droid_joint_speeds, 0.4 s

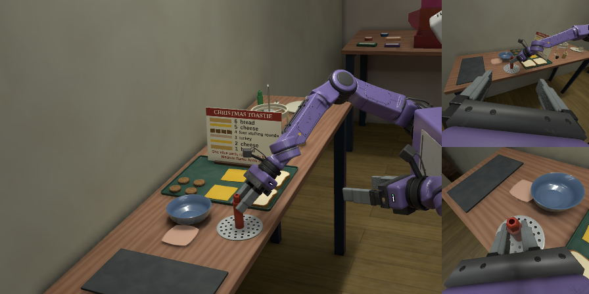R joints 120 14 54 81 70 39 52, 696 -1 76, 72 27 -64, 34 -94 0, 26. L joints 145 107 71 124 112 69 -55, 429 304 265, 60 -75 -27, -80 -59 -13, 94. Torso joints 608. Base. Camera 744 1293 844, -1 -91 -41, -99 5 -9

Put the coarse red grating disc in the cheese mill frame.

[0.37, 0.20, 0.00, 0.20, 0.13, 0.35, -0.08, 0.83, 0.00, 0.00, 0.00, 0.00, 0.00, 0.00, 0.00, 0.00, 0.000, 0.000, 0.000, 0.000]
